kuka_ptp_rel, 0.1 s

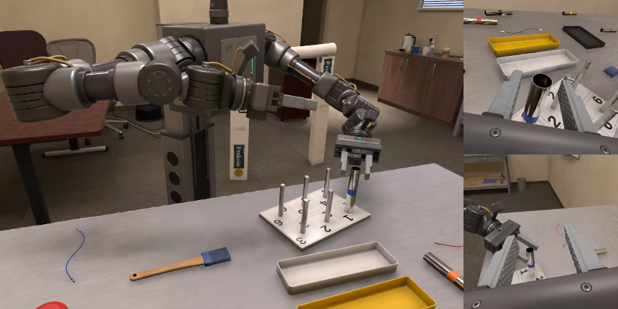R joints -38 88 43 133 -16 1 79, 494 -321 316, 73 66 -20, 69 -69 21, 55. L joints 62 8 -73 80 -24 -2 60, 590 -188 129, 23 -94 -26, -97 -24 0, 44. Torso joints 726. Base. Camera 726 -926 492, -51 75 -42, 83 56 0

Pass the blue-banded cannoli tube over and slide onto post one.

L: PTP_REL {A1 0.49, A2 1.75, A3 0.85, A4 2.81, A5 -1.12, A6 -0.77, A7 1.42}
